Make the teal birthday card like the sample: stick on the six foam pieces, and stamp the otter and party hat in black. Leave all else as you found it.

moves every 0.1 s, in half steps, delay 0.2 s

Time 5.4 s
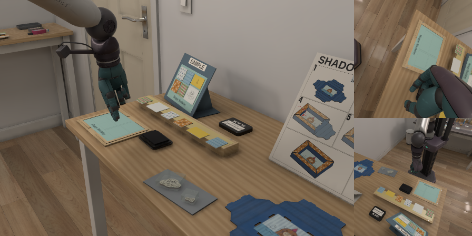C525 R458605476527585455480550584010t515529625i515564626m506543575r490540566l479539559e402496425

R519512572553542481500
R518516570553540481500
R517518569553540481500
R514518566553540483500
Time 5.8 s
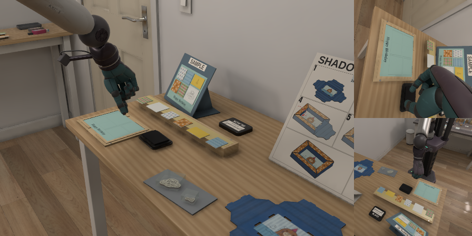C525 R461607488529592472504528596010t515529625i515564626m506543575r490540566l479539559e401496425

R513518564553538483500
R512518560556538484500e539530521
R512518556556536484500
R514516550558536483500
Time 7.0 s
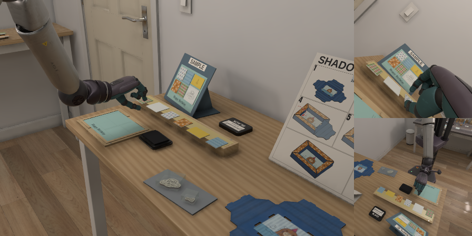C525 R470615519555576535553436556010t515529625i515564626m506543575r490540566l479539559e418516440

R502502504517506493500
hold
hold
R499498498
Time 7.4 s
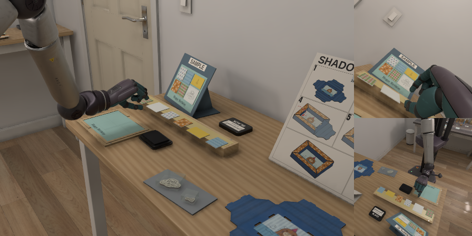C525 R471615522561565544553424538010t515529625i515564626m506543575r490540566l479539559e421525445

hold
hold
hold
R498496496
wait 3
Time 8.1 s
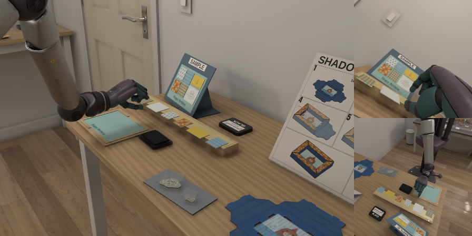C525 R471615522562564545552423537010t515529625i515564626m506543575r490540566l479539559e421525446

R502500499
R516516508
R534536521
R546550529
R551552531500502500500
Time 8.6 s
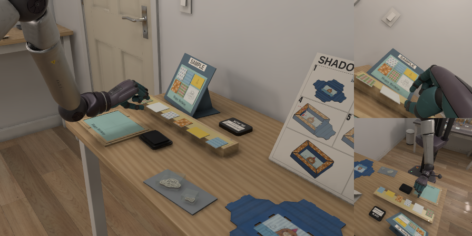C525 R472616522562564545552423538010t515529625i515564626m506543575r490540566l479539559e421526446

R545538527
R538524524
R524510516
hold
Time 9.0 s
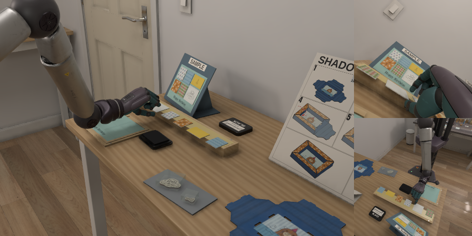C525 R480624527562564544553424537010t515529625i515564626m506543575r490540566l479539559e425535449

hold
hold
hold
R496496495497498499500t500506500i500495500
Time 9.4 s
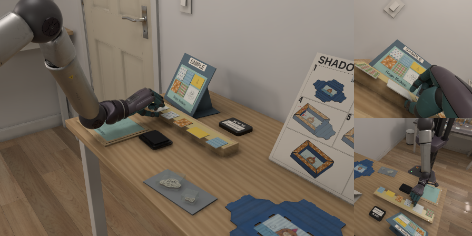C525 R482625529563564544553423537010t515529625i515564626m506543575r490540566l479539559e426538450

R493496494497494497500
R493494494493492494500t500506500i500494500
R493494494491490493500t500505500i501494500
R493494494488488492500t500505500i501494500
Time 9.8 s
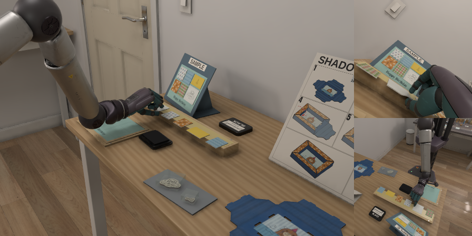C525 R482625529562564544551424539003t515534625i516560626m506543575r490540566l479539559e425537450

R493496494487486490500t500505500i501494500
R496496495487486490500t500505500i501495500
R497496497485486491500t501505498i501494498
R496492500475490493500t501513495i502486494m500500497r500501498l500500498
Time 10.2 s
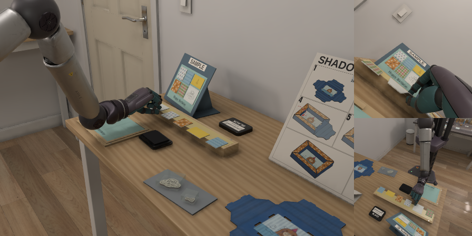C525 R481625528562564544545424547000t515539625i516554626m506543575r490540566l479539559e425536449

R495492504463496494500t502522490i504478489r500500497l501500497
R494490507455500495500t502523489i504476488m500500497
R493488509450502494500m500500497r500500497l501501497
R492490512450504494500t502522490i505476488m500500497r500500497
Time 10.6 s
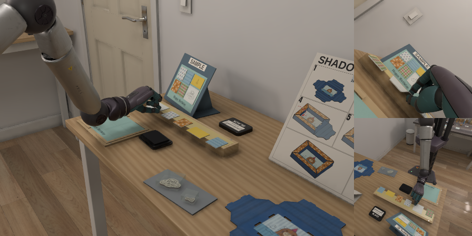C525 R481624529563568538539430560000t516541624i516552625m506544572r490540564l479539557e423533449

R491492515450506494500m500500497l500500498
R490494517450508494500m500500497r500500497l500500498
R488496518448510495500
R487498521449512493500m500500497r500501497l500501498
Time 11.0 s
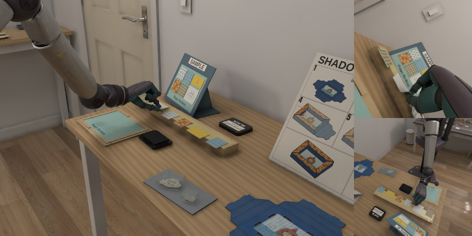C525 R481623530567573516539448576000t516541624i516552625m506544569r490540561l479540555e415527453

R486498523452512494500
R486496523457510494500m500500497r500501498l500501498
R485492521464510497500
R485488517476506499500
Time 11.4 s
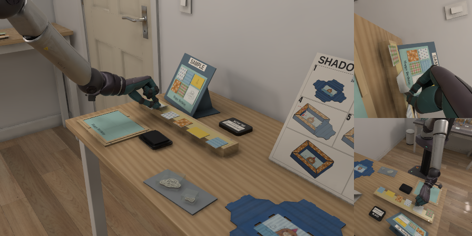C525 R481622531570571491542468585000t515541624i516552625m506544565r490541558l478541552e403527460

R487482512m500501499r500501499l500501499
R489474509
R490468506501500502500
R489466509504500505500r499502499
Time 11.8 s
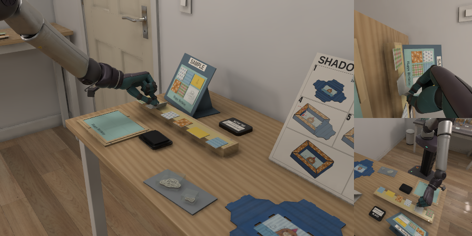C525 R479620534571568480545479587000t515542624i516552625m506544563r490542556l478542551e399528463

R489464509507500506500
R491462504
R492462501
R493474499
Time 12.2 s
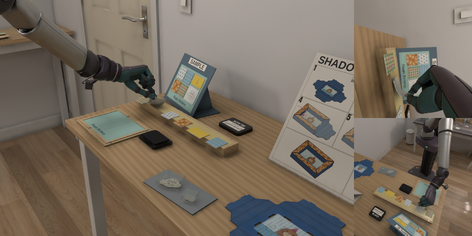C525 R478616535569569481545479587000t514542623i517552625m506545563r490543556l478542551e398525461

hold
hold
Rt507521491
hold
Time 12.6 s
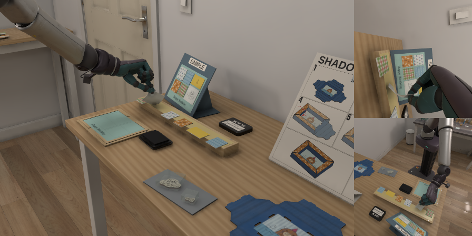C525 R477611536569570482546478586000t512542623i517552625m506545563r490543555l478542551e398522460

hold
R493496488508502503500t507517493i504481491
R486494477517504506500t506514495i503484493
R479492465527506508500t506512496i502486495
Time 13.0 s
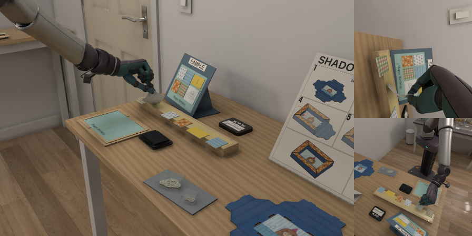C525 R477611536569570482546478586000t513542623i517552625m506545563r490543555l478542551e398522459

R476490456535508512500t506510496i502488495
R471494449538510513500t506510497i502489496
R471496445540510514500t506509497i502490496
R470500441542510513500
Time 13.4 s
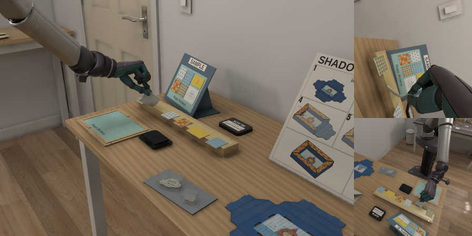C525 R474611532565575489549470582000t513541624i517552625m506545563r490543555l478542551e396518457

R469504439543510515500i501491497
R469508439543510515500t505509498i501492497
R468508437543510515500t505508498
R470510437540510514500
